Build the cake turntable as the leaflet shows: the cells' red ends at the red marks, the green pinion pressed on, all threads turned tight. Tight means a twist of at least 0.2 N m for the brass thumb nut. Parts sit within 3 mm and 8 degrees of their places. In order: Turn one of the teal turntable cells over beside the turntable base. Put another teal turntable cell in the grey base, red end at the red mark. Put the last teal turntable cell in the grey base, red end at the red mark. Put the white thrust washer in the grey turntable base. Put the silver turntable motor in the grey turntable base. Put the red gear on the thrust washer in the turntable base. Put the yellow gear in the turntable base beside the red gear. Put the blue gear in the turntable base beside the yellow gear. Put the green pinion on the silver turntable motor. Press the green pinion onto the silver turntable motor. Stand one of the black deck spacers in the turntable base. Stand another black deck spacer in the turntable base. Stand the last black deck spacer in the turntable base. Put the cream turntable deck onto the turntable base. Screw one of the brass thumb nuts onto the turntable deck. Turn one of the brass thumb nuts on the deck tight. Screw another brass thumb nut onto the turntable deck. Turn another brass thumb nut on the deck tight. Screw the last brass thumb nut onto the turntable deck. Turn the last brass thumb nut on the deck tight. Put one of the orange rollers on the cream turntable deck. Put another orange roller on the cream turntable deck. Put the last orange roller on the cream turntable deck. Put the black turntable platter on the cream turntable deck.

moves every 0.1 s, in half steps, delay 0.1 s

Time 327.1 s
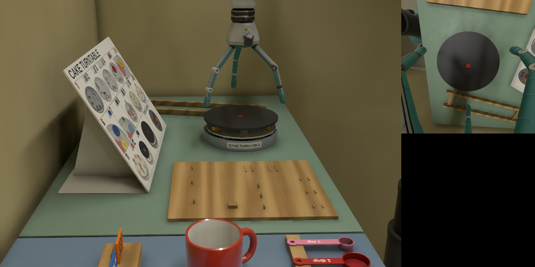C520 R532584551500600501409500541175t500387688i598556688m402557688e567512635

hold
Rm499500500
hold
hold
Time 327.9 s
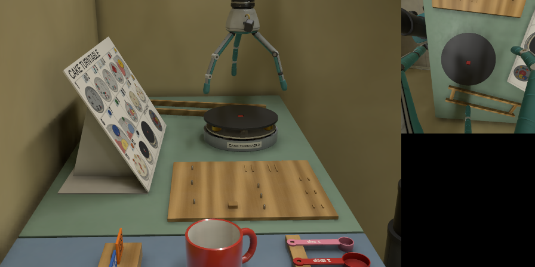C520 R532578551500600501409500541175t500386688i599557687m401557687e566510635

hold
hold
hold
hold
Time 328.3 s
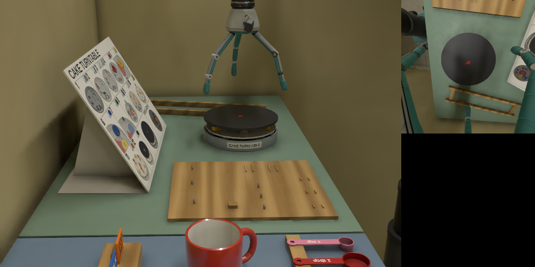C520 R532578551500600501409500541175t500386688i599557687m401557687e566510635

done
